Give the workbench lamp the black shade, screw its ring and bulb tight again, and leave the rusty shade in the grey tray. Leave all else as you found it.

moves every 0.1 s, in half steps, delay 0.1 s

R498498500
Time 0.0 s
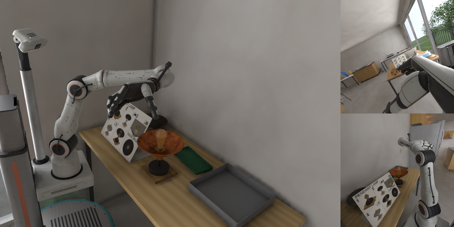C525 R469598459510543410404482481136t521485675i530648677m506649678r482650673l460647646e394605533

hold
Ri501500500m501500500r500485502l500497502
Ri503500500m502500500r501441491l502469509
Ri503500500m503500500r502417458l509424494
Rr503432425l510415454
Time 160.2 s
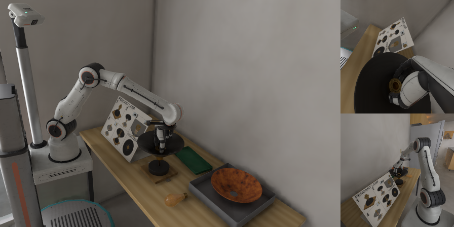C525 R496685537501600495477505597048t521530676i534599678m509601678r486557590l470556580e412587527

R498498500500546500500r500500496l501501497
R498498500500574500500r500501496l500501497
R498498500498592498500r500501496l500501497
R498498500498596496500
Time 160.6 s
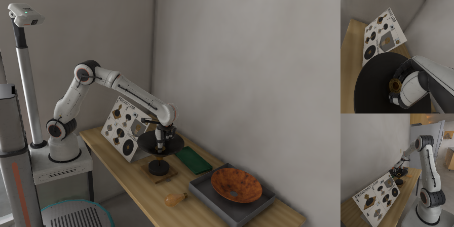C525 R496685537498600495510505599048t521530676i534599678m509601678r486557586l470558577e405583527

R498498498500594496500r499501496l500501497
R498498498500584496500
R498498498498570496500
R496498498498564498500r500502498
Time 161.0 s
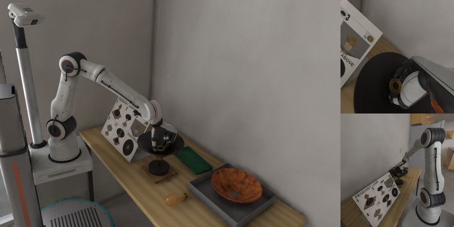C525 R496685537495600497575506565048t521531676i534599678m509601678r486558581l469559573e385575532

R496498498498556498500
R496500498498546498500
R496500498496538498500
R496500498496538500500
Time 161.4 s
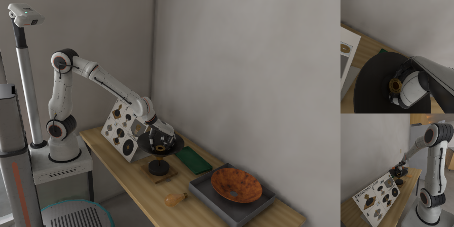C525 R496685537495600500594505535048t521531676i534599678m509601678r486560580l469559573e379574533

R496500496498538500500
R494500497498538500500
R494500499498538500500
R496500498498536500500
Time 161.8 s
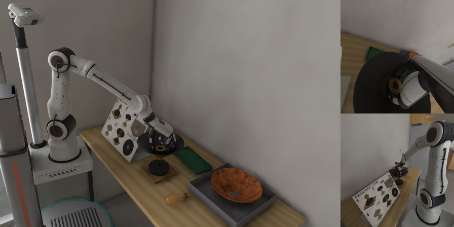C525 R496685537495600501600505506048t522531676i534600678m509601678r486560580l469559573e375573535

R496500498498536502500
R494500499496536502500
R494500499496538502500
R494500499498544502500
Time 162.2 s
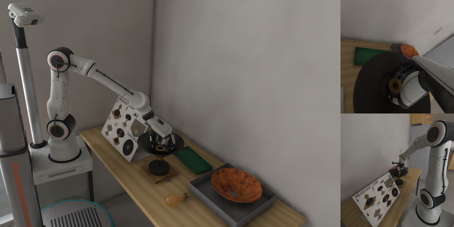C525 R496685537495600502597505475048t522531676i534600678m509602678r486560580l469559573e374573536

R494500497498550502500t500524494r499502499
R494500497498554500500
R494500497498562502500
R494500497498580502500
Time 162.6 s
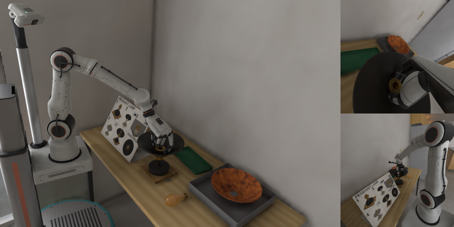C525 R496685537497600504580505440048t522531676i534600678m509602678r485561579l469559573e378574537

R494500499498596502500
R494498499498602504500
R494498499498602504500
R494500499498600504500
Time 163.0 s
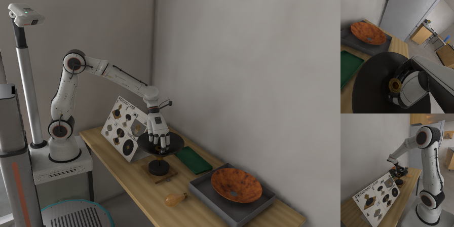C525 R496685537500600506529506405048t522531676i534600678m509601678r485561579l469559573e390577541

R494498499500600504500
R494498501500600504500
R494500501500600504500
R494500501502600502500
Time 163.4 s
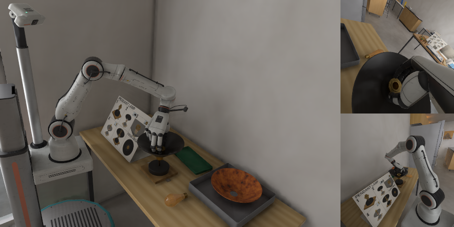C525 R496685537504600504446505416048t522530676i534599678m509601678r485561579l469559573e414588545

R494498503502598502500
R494498503502600502500
R494498503502592502500
R496498502502568500500
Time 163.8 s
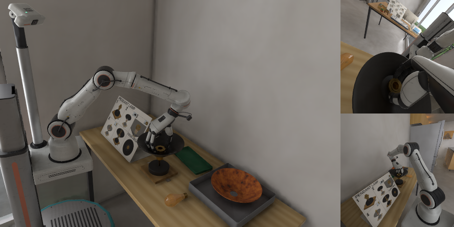C525 R496685537505600500403505477048t522530676i534599678m509601678r485561579l469559573e424596540

R496498502502544500500
R496498502504520500500
hold
hold
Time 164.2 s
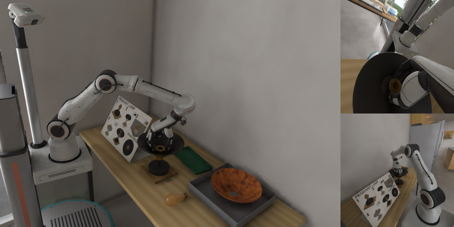C525 R496685537505600499400505506048t521530676i534599678m509601678r485561579l469559573e426597537

Rt500516497i499492498m500493498
Rt500503500i500499500m500499500
R496498502500496500500t500499500i500501500m500501500l500500501
R496498502500492500500t500499500i500501500m500501500l500500501
R498498500500476500500t499499500i500502500m500502500l501500500
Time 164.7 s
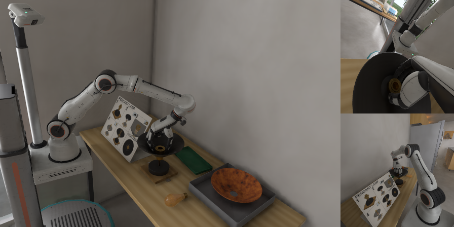C525 R496685537505600500400505504052t522528677i534601678m509602678r485561579l468559573e425597538

R498498498500454500500t499498500i500502500m500503500l501500500
R496498500500428500500t499494500i499510500m500507500r500498503l501498503
R496498498500406500500t499493500m500507500r500498504l501498505
R498498498500398498500t500497500i500506500r500497509
